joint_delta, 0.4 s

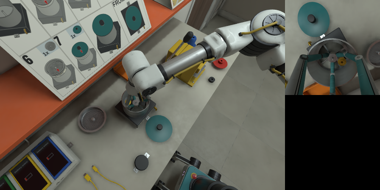R joints 110 27 -116 89 106 -73 35, 659 -123 86, 0 0 -100, 93 36 0, 27, tips 0 -20 199, 17 11 199, -17 10 199. Torso joints 318. Camera 508 110 725, 20 -40 -89, -84 -53 5

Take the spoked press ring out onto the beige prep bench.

R512503510501509484498485t500513496i483489493m517489493
